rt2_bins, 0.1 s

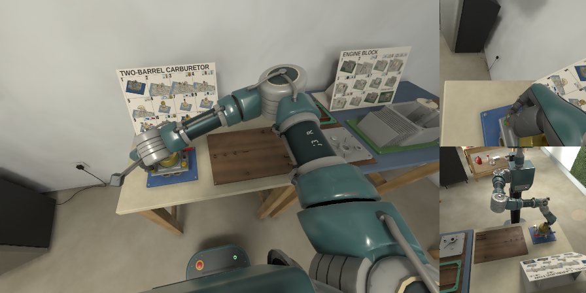R 430 193 74, 2 1 -100, 69 72 2, 0, tips 24 51 117, 17 53 124, 6 45 62, -10 43 56, -22 42 51. Base. Head -10 52. Camera 127 -11 545, 60 -11 -79, -17 -98 0

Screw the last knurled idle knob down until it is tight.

0 128 128 128 128 128 128 255 126 127 129 128 127 127 128 128 128 128 128 128 128 128 128 128 128 128 128 128
